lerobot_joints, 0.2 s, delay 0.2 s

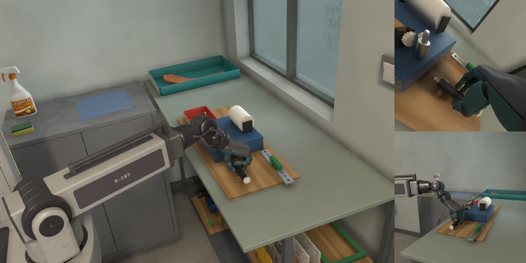R joints -14 92 24 -12 -57 20, 648 134 36, 0 0 -100, 100 -4 0, 21, tips 15 30 122, 24 68 122, 6 63 123, -9 31 79, -18 32 70. Torso joints 620. Camera 218 -816 787, 26 83 -49, 93 -36 -11
{"j1.pos": -14.2, "j2.pos": 91.9, "j3.pos": 23.7, "j4.pos": -11.9, "j5.pos": -57.0, "j6.pos": 20.1, "grip.pos": 22, "thumb_x.pos": 15.0, "thumb_y.pos": 29.6, "thumb_z.pos": 122.1, "index_x.pos": 24.2, "index_y.pos": 67.8, "index_z.pos": 122.5, "middle_x.pos": 6.2, "middle_y.pos": 62.5, "middle_z.pos": 122.8, "ring_x.pos": -8.9, "ring_y.pos": 31.3, "ring_z.pos": 78.5, "little_x.pos": -18.2, "little_y.pos": 32.3, "little_z.pos": 70.1, "t1.pos": 620.1}

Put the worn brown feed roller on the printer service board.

{"j1.pos": -14.2, "j2.pos": 91.9, "j3.pos": 23.8, "j4.pos": -11.9, "j5.pos": -57.0, "j6.pos": 20.1, "grip.pos": 23, "thumb_x.pos": 15.0, "thumb_y.pos": 28.2, "thumb_z.pos": 121.8, "index_x.pos": 24.2, "index_y.pos": 65.3, "index_z.pos": 123.5, "middle_x.pos": 6.1, "middle_y.pos": 63.5, "middle_z.pos": 122.8, "ring_x.pos": -9.1, "ring_y.pos": 31.5, "ring_z.pos": 77.9, "little_x.pos": -17.7, "little_y.pos": 32.8, "little_z.pos": 70.6, "t1.pos": 620.2}
